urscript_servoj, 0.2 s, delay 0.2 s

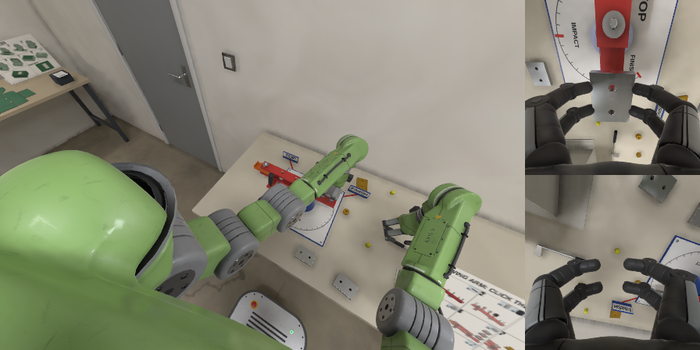R joints 6 1 57 51 128 138 12, 545 -250 194, 0 0 -100, -32 95 1, 28, tips 18 -22 130, 18 22 130, -18 22 130, -18 -22 130. L joints -19 34 26 40 42 -121 -121, 624 16 183, 2 0 -100, 100 -2 2, 49, tips 18 32 135, 18 -34 135, -18 -34 135, -18 32 134. Torso joints 829. Base. Camera 100 36 868, 52 31 -79, 51 -86 0
servoj([0.1126, 0.0122, 0.9920, 0.8819, 2.2260, 2.4138, 0.2122]) # right
rq_move(198) # right
set_thumb([0.018, -0.022, 0.130]) # right
set_index([0.018, 0.022, 0.130]) # right
set_middle([-0.018, 0.022, 0.130]) # right
set_ring([-0.018, -0.022, 0.130]) # right
servoj([-0.3244, 0.5915, 0.4505, 0.6945, 0.7271, -2.1206, -2.1100]) # left
rq_move(155) # left
set_thumb([0.018, 0.032, 0.135]) # left
set_index([0.018, -0.034, 0.135]) # left
set_middle([-0.018, -0.034, 0.135]) # left
set_ring([-0.018, 0.032, 0.134]) # left
set_torso([0.829])
set_base([0.000, 0.000, 0.0000])

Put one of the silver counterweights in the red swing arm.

servoj([0.1127, 0.0112, 0.9924, 0.8826, 2.2260, 2.4138, 0.2121]) # right
set_index([0.018, 0.023, 0.131]) # right
set_middle([-0.018, 0.022, 0.131]) # right
set_ring([-0.018, -0.022, 0.131]) # right
servoj([-0.3249, 0.5966, 0.4322, 0.6919, 0.7129, -2.0957, -2.1235]) # left
rq_move(185) # left
set_thumb([0.018, 0.014, 0.127]) # left
set_index([0.019, -0.007, 0.126]) # left
set_middle([-0.017, -0.007, 0.125]) # left
set_ring([-0.017, 0.007, 0.125]) # left
set_base([0.000, 0.000, 0.0001])
